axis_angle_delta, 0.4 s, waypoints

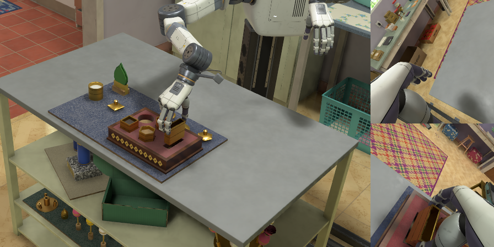R 675 -535 124, -1 0 -100, 64 -77 -1, 66, tips 16 5 125, 24 85 125, 7 85 125, -10 43 56, -22 42 51. L 451 -30 290, 0 0 -100, -100 0 0, 96, tips 15 12 123, 21 -106 124, 4 -106 125, -13 -107 122, -28 -104 102. Base. Camera 2106 -820 1087, -82 18 -55, 17 98 7

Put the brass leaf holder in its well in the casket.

right position: 0.0 -0.2 -0.6; rotation: -0.24 -0.53 0.81 0.3; gripper: 5.1; thumb: 0.0 1.7 0.0; index: -0.1 -0.7 0.0; middle: 0.0 -0.9 -0.1; ring: 0.0 0.0 0.0; little: 0.0 0.0 0.0
left position: 0.0 0.0 0.0
